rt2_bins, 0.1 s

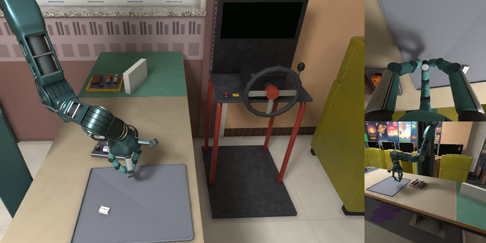R 188 -355 857, 0 0 -100, -96 -26 0, 16, tips 0 -17 152, 14 8 153, -13 8 152. Base. Camera -61 -949 1495, 50 64 -58, 79 -62 1

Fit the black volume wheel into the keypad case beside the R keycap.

0 144 141 132 127 127 141 253 128 128 128 128 128 128 128 128 128 128 128 128
